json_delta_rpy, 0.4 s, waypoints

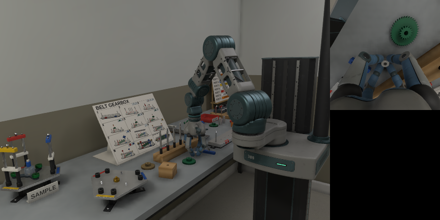R 92 -332 18, 0 0 -100, 2 -100 0, 18, tips 0 -18 157, 19 0 157, 0 19 157, -18 0 158. Base. Camera 1060 354 492, -73 -65 -22, -66 75 -4

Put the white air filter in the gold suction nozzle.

{"arm": {"position": {"x": 0.1, "y": -0.1, "z": 15.2}, "grip": 0.01, "thumb": {"thumb_x": 0.0, "thumb_y": 10.0, "thumb_z": -5.0}, "index": {"index_x": -14.6, "index_y": 0.0, "index_z": -7.1}, "middle": {"middle_x": 0.0, "middle_y": -14.6, "middle_z": -7.1}, "ring": {"ring_x": 16.0, "ring_y": 0.0, "ring_z": -9.0}}}
